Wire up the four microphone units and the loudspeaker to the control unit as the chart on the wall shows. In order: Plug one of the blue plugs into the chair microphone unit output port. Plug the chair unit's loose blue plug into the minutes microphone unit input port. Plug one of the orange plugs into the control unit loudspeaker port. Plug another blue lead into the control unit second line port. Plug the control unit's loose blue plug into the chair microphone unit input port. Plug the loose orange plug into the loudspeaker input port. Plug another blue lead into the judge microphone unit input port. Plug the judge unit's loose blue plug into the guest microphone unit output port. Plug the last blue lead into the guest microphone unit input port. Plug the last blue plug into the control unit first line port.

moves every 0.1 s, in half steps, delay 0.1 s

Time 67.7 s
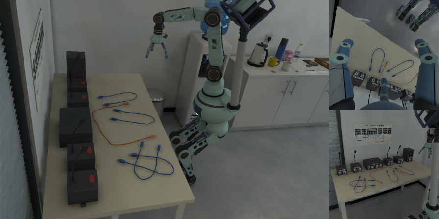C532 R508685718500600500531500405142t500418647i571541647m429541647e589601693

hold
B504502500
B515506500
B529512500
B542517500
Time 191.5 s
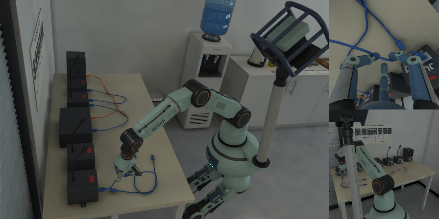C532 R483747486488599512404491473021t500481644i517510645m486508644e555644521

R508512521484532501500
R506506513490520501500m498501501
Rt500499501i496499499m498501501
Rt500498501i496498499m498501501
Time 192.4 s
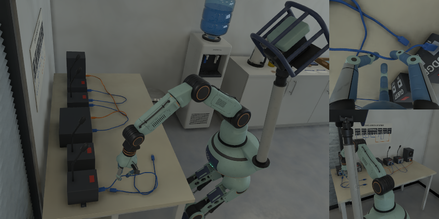C532 R485749489488599504401488492028t500479646i522511648m483510646e555640525

R491508482500468500500
R489508478500462500500
R489510476500462500500
R487510477500460500500
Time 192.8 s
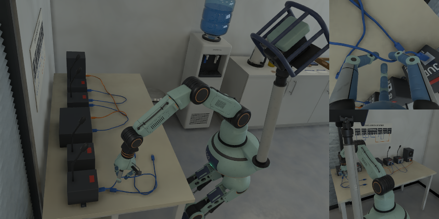C532 R483751485488599501405489470026t500478646i518510646m483510646e554642524

R487512477500462500500
R488510479500462500500
R488510479500462500500
R487510477498462501500
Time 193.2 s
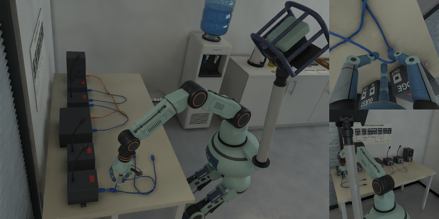C532 R480753480488599498419489443025t500478646i517508646m483510646e552647522

R489512478500466500500
R492506486500478500500
hold
hold
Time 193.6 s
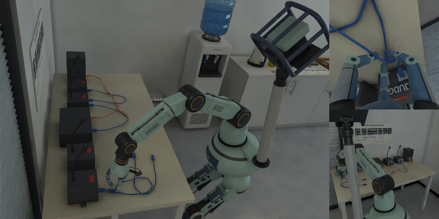C532 R478754476489599495432489427025t500478646i517508646m483510646e550651521

hold
hold
R495508497499522498500m499501500
R493512496501544498500i501503501m498501501
R491514496501552498500t500499501i502504501
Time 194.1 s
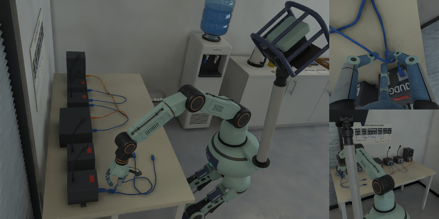C532 R478755476489599496428489432025t500478646i518508646m482510646e550652520

R493516496499548498500m498501501
R495518497499536498500t500499500
R495518497499524498500t500506500i495502501m504498500
R498516499500514500500i500504501
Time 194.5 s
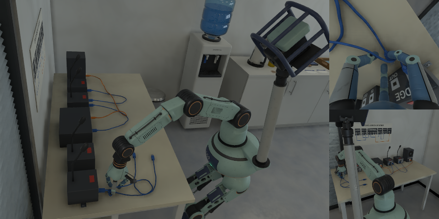C532 R477758476490600499410491457028t500477647i519507646m481511647e549657519

R498518501m505497500
Rt500506500m505497500
R497518505t500506500m505497500
R497518505t500507499i503507503m505497500
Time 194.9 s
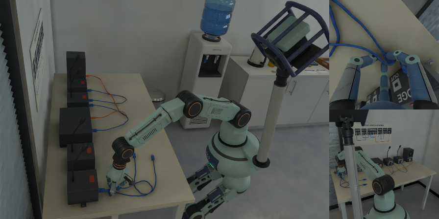C532 R477759475490599499407490465019t500483647i517505644m485508647e548658518

Rt500507499m505497500
R499518502t500507499m505497499
Ri503508504m505497500
R496514507504502499500t500504498i499505502m505497497
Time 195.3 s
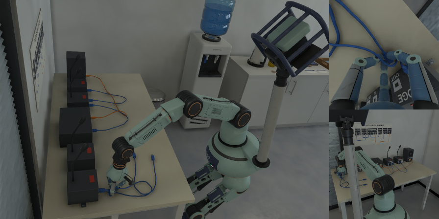C532 R477759475490599499407490465012t500489647i519505643m490506647e548658518

R494512516t500509495i492501500m511494494
R490510530504504499500t500513492i485497496m516491489
R488508543502506499500t500513493i484496495
R487510554502506499500
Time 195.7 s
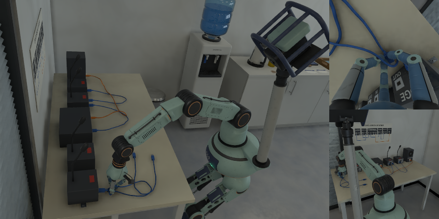C532 R476759478490600499406491467006t500493646i520506644m495503646e548657520

R484510561502506499500
R484510565504508499500
R485512563504508499500
R487514556502506499500
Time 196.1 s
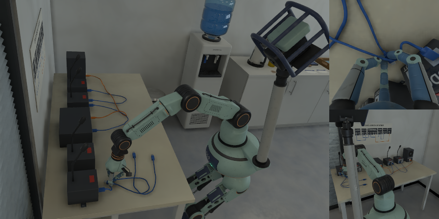C532 R473759488490599499405490471006t500494645i519506644m495503646e546654525

R491516548502506499500
R492518538m514491490
R496518528t500510495i484495495
R498518521t500498498i490501498m502496496
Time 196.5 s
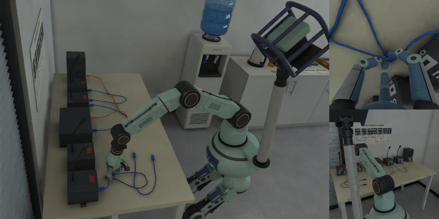C532 R471759498489599499404489475007t500495645i522505644m496505645e546652529

Rt500483501i504510502m482508501
Rt500465502i513516503m472513502
R499516511503502497500i514517503m469517502
Rt500476501i507512500m479512501
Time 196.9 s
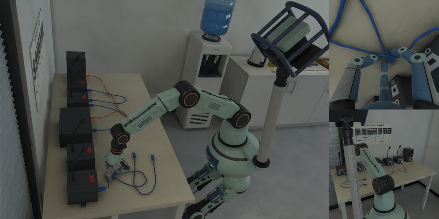C532 R471760500490599500404490475034t500480646i533513646m484510646e545652530

Rt500483501i502509500
Rt500485501i499506500
Rt500487501i497504500
R501506502i495502500
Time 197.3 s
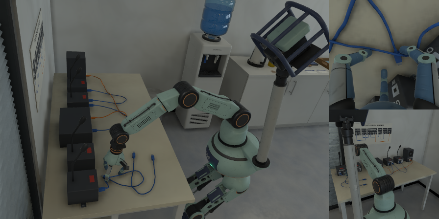C532 R470760500491600501404491475071t500461646i543523647m464521647e545653530

Rt500500501i496500499m504498499
R501504502t500509499i491495499m510494498
R501502502t500515498i485491497m515491496
R499496502t500515497i483491497m514492496
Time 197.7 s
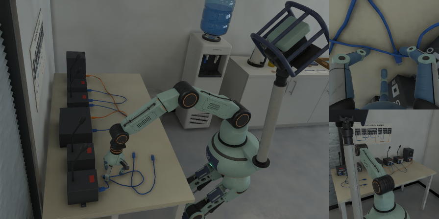C532 R470760500491600501404492475070t500457646i541523646m467519646e545653530

R499490502t500509498i488494498m508495498
R501484502t500504501i493498500m503499501
R501484502i497500500m499501502
R500490500i499501501m498501502
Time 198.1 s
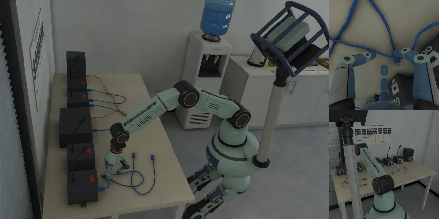C532 R470758500491600501404491475042t500471644i530515645m479512643e545652530

Ri498501501
Ri498501501
R499500502t500500501i498501500m499501501
Rm498501501
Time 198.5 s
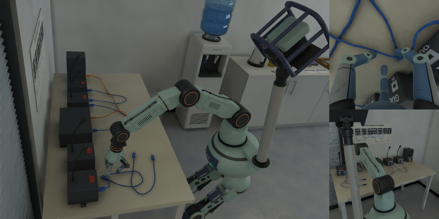C532 R470757500491600501404491475044t500472645i532516646m477513645e546651530

Ri498501500
R501500498500498500500m499500501
R509500489500488500500
R515500481500478500500
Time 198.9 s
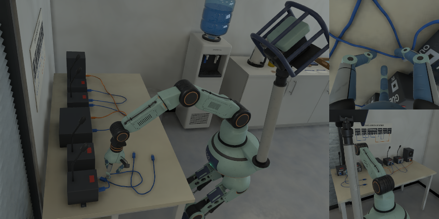C532 R470757500491600501404491474045t500472646i532516646m476514646e546651530

R518500476500472500500
R519500474500470500500
R519500474500470500500m501500500
R520500475500470500500
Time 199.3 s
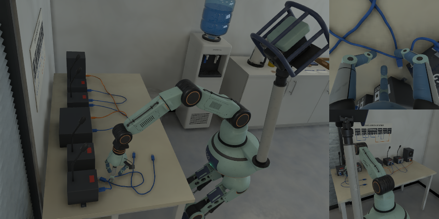C532 R474757495491600499411491456045t500472646i530517646m476514646e547649528

R520500475500470500500
R518500476500470500500t500493500m494504500
R518500476500470500500t500485500i507504500m487508500
R520500475500472500500
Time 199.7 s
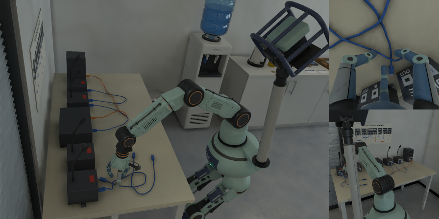C532 R478757490491600498422491439044t500472646i530517646m476514646e549648526

R520500475500472500500
R519500474499470498500m496502500
R517500474499470498500
R517500478500474500500
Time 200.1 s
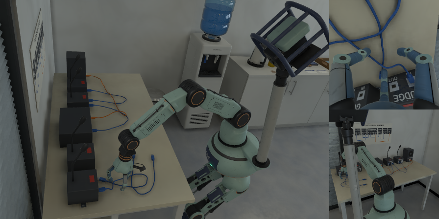C532 R483757484492600495440491420069t500457646i536521646m464521647e551647524

R511500486498484501500
R505500494498494501500
R500500500
hold
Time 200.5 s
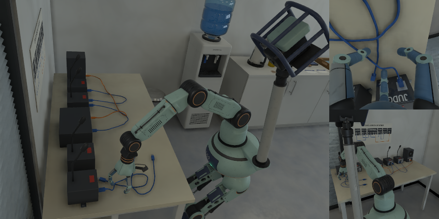C532 R485757481493600494451491414070t500457646i537521646m462522647e552646523

hold
R489500505
R480498510
R480490510
R486482510t500506500i495497500m505497500
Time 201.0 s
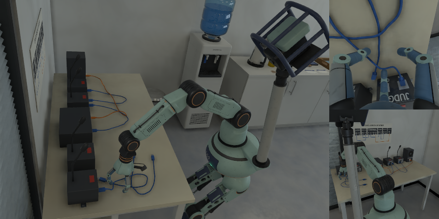C532 R483757482493600494451491414070t500457646i537521646m462522647e551647524

R493472512t500512500i490494500m510494500
R498464513500502500500t500512500i490494500m510494500
R495462510501518502500t500512500i490494500m511494500
R487464504501536502500t500502499i497498499m504498499
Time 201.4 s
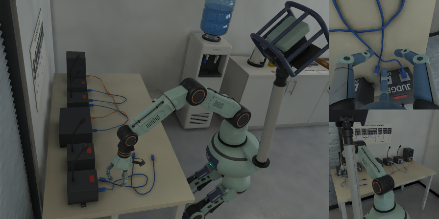C532 R481751484492600494450491414051t500467646i529517646m470517647e552645526

R476472503499546502500t500507498i491495497m509495497
R470482505499550504500t500502499i498499499m502499499
R466496506499552504500t500507499i493496498m507496498
R468510505499552504500t500500502i501501502m499500502
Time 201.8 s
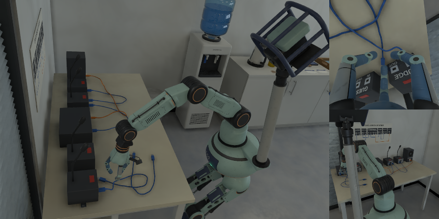C532 R476744486488599496425489434034t500474645i521512645m478513645e552644526

R471522506499550504500t500501500i497498500m503498500
R476530505500550506500t500498501i503502502m497501502
R482532503502546506500i502501501m498501501
R487532500501540504500t500498501
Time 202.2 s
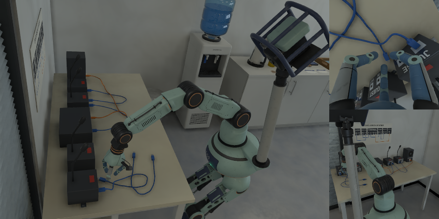C532 R470749487485599501406486468031t500476646i520512646m480512646e549650525

R492524500501526502500m499501500
R496510501
hold
hold
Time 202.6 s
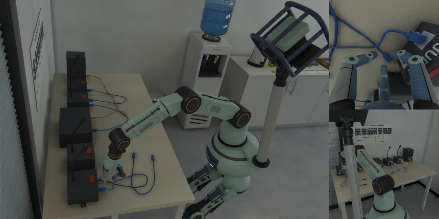C532 R468754487484599505402485487036t500474647i522513646m477513647e547655523

hold
R486510510499492498500t500501500
R473520520499486496500t500505498i495497498m505497498
R476528517501490498500t500503500i498499500m503498500
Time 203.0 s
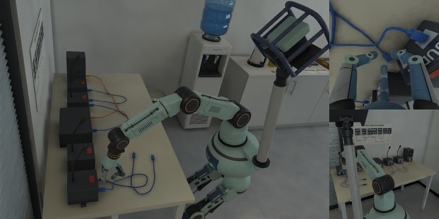C532 R466755489484599504403485483036t500474647i522513646m477513646e546656524

R486528510502494499500t500504499i494497498m505497498
R494520502t500502501i498499501m502499501
R498510501t500504501i497499501m503499501
R500506500i498499501m502499501
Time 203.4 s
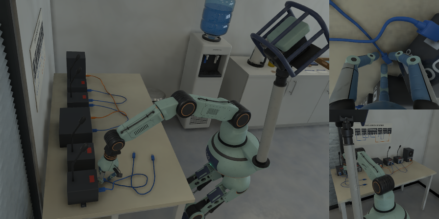C532 R463760491485599504403487479026t500479646i518510645m482510645e543662524

R500506500t500504500i496498500m503498500
Rt500505500i496497500m504497500
Ri501500500m500500501
Rt500500501i499499499m501500499
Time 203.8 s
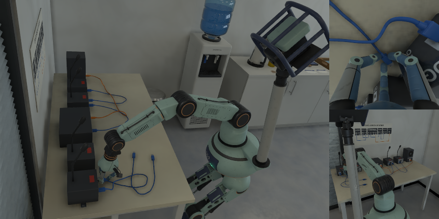C532 R463760491485599504403486479019t500484646i516509647m484509647e543662524

Rt500505497i491495495m508496495
Rt500509495i483490491m515492492
Rt500513493i479488488m518490490
Ri481488489
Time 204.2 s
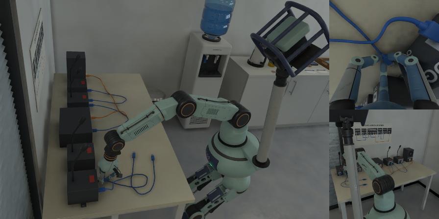C532 R463760491485599504403487479014t500487645i515509646m487505644e543663524

R500500500
R500498500t500511494i481488489
R500494500t500509495i484490491m512498494
R500488500t500507497i486491493m509500496
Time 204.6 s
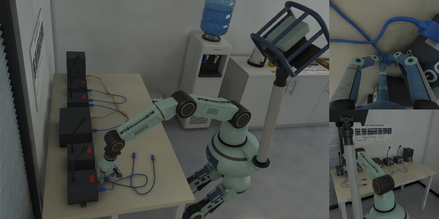C532 R463760491485599504403486479011t500488645i515510646m489502643e543662524

R500482500
R500478500
R500476500m509499496
R500478500
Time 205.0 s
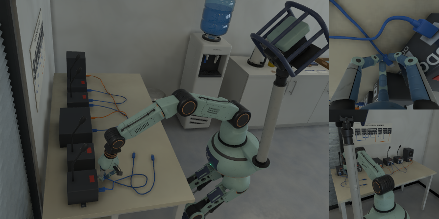C532 R463756491485599504403486479012t500488645i515510646m489502643e544660525

R500484500
R500492500
hold
hold
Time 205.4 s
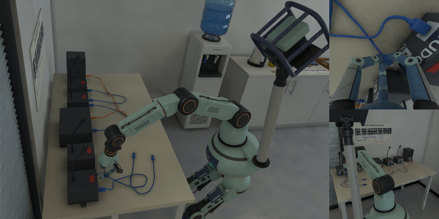C532 R463753491485599504403486479012t500487645i515510646m489502643e545659525

hold
R501488516498496499500
R500476537498490499500
R501474560498482499500
R503484576498476499500
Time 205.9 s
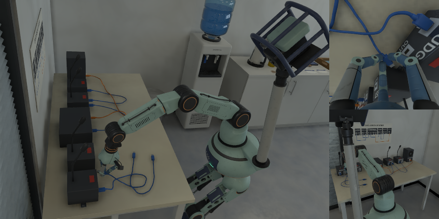C532 R463751495485599503404486476012t500488645i515510646m489502643e545655528

R505492590498472499500
R507500596497468497500
R503506595497468497500t500508496i485490492m510499496
R495510589499470498500t500510495i483489490m512498494
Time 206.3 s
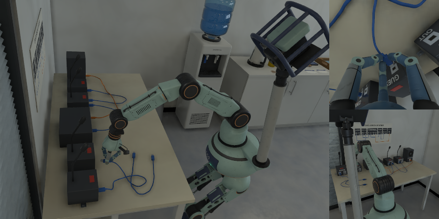C532 R464749514486599497411487456012t500488645i515510647m489502643e546645538

R478510575499474498500t500508496i485490492m511499496
R466512554499478496500i486490492m510499496
R458512529499484498500
R462508507500490500500
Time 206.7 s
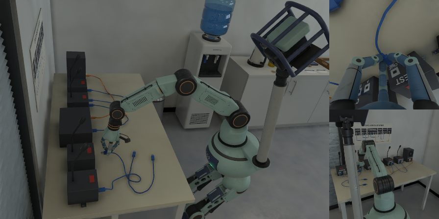C532 R460751530489599494422488439012t500488645i515510647m489502644e543647547

R477504498500494500500
R489502499
hold
hold
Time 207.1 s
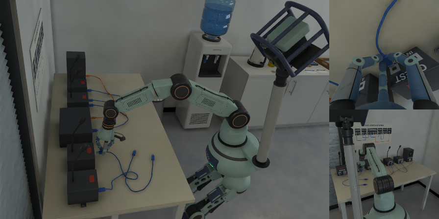C532 R455752531490599493425488435012t500488645i515510647m489502644e539653548

hold
R494500500501498502500
R490498501499498504500
R489498499
R491498498
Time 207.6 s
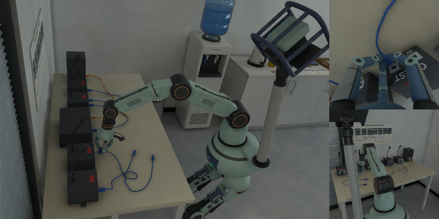C532 R453752531488599493425486435012t500488645i515510647m489502644e539653548

R491500498
R491500496
R493500498499500502500
R495500497498498509500
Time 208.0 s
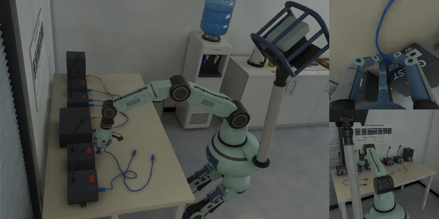C532 R451752531488599492425486435012t500488645i515510647m489502644e538655548

R495500497495498518500t500509496i484489491m512498495
R497500497491500528500t500511494i482488489m513497493
R498500499491500532500t500513494i480488488m515497492
R498498499489500534500t500513493i480488488
